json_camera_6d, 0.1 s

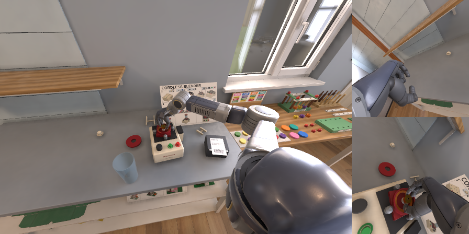R -71 48 730, 0 77 64, -77 -40 50, 30, tips 15 24 125, 24 69 126, 7 69 125, -10 40 66, -21 39 59. L -511 172 296, -21 56 80, 57 74 -36, 15, tips 17 -25 106, 17 -68 108, 6 -44 74, -10 -40 66, -21 -39 59. Base. Head -33 39. Camera 655, 0 -77 -64
{"right": {"position": [-0.071, 0.048, 0.730], "rotation": [-0.640, 0.489, -0.593, -0.769, -0.405, 0.495], "gripper": 0.030, "thumb": [0.015, 0.024, 0.125], "index": [0.024, 0.069, 0.126], "middle": [0.007, 0.069, 0.125], "ring": [-0.010, 0.040, 0.066], "little": [-0.021, 0.039, 0.059]}, "left": {"position": [-0.511, 0.172, 0.296], "rotation": [0.792, -0.387, 0.473, 0.574, 0.735, -0.360], "gripper": 0.015, "thumb": [0.017, -0.025, 0.106], "index": [0.017, -0.068, 0.108], "middle": [0.006, -0.044, 0.074], "ring": [-0.010, -0.040, 0.066], "little": [-0.021, -0.039, 0.059]}, "base": [0.000, 0.000, 0.000], "head": [-0.573, 0.689]}

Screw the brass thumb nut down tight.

{"right": {"position": [-0.070, 0.048, 0.731], "rotation": [-0.363, 0.593, -0.719, -0.932, -0.228, 0.282], "gripper": 0.030, "thumb": [0.016, 0.024, 0.125], "index": [0.024, 0.069, 0.126], "middle": [0.007, 0.069, 0.125], "ring": [-0.010, 0.040, 0.065], "little": [-0.021, 0.039, 0.060]}, "left": {"position": [-0.510, 0.172, 0.296], "rotation": [0.792, -0.386, 0.473, 0.574, 0.736, -0.360], "gripper": 0.015, "thumb": [0.017, -0.025, 0.106], "index": [0.017, -0.068, 0.107], "middle": [0.006, -0.044, 0.074], "ring": [-0.010, -0.040, 0.066], "little": [-0.021, -0.039, 0.058]}, "base": [0.000, 0.000, 0.000], "head": [-0.572, 0.689]}
